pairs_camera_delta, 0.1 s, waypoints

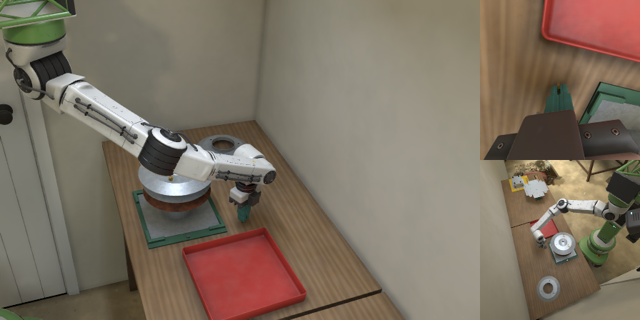R 11 180 1517, -7 81 58, -69 38 -61, 3. Base. Camera 1044, 6 -81 -58

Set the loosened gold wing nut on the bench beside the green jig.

rotation rx=+0.0 ry=+0.0 rz=-0.2 grip=+15 | base forward=-1 left=+0 turn_left=+0.0
